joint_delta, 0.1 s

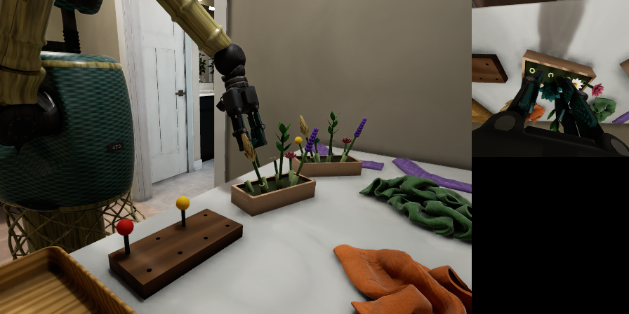R joints 157 -4 38 114 -51 -42 103, 648 74 154, 39 -14 -91, 48 87 7, 35. Torso joints 477. Camera 946 -606 334, -43 85 -29, 89 46 2

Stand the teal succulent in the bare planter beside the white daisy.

R498496495498496507502498
